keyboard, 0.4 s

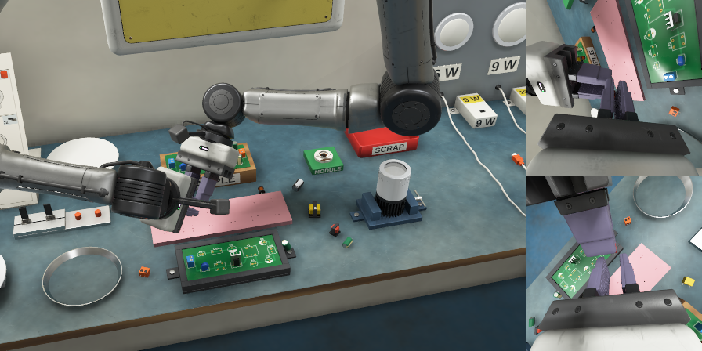R -125 777 881, -32 71 -63, -89 0 45, 20. L -132 762 841, 31 71 63, -33 70 -63, 6. Base. Camera 1703, 0 64 77, 100 0 0

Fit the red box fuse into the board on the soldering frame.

R> d33 r15 w23 i5 e7 l9 z18 L> r4 s12 k8 q5 x6
